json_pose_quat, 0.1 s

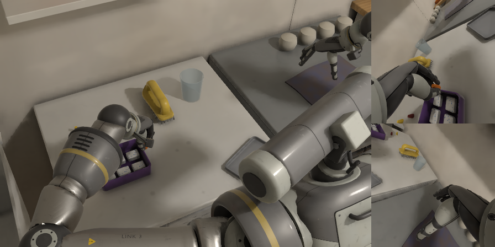R 600 -280 179, 0 0 -100, 91 42 0, 81, tips 13 -10 103, 18 89 104, 3 90 105, -11 90 102, -24 88 86. L 629 231 85, 0 0 -100, -67 74 0, 5, tips 13 -28 104, 21 -46 105, 5 -46 106, -8 -34 49, -18 -34 45. Camera -30 436 897, 61 -30 -73, -43 -90 1
{"right": {"position": [0.600, -0.280, 0.179], "rotation": [0.000, 0.539, 0.843, 0.000], "gripper": 0.081, "thumb": [0.013, -0.010, 0.103], "index": [0.018, 0.089, 0.104], "middle": [0.003, 0.090, 0.105], "ring": [-0.011, 0.090, 0.102], "little": [-0.024, 0.088, 0.086]}, "left": {"position": [0.629, 0.231, 0.085], "rotation": [0.002, -0.360, 0.933, 0.002], "gripper": 0.005, "thumb": [0.013, -0.028, 0.104], "index": [0.021, -0.046, 0.105], "middle": [0.005, -0.046, 0.106], "ring": [-0.008, -0.034, 0.049], "little": [-0.018, -0.034, 0.045]}}

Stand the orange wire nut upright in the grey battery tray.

{"left": {"position": [0.612, 0.182, 0.085], "rotation": [-0.002, -0.327, 0.945, 0.002], "gripper": 0.000, "thumb": [0.014, -0.037, 0.102], "index": [0.019, -0.041, 0.104], "middle": [0.005, -0.042, 0.104]}}
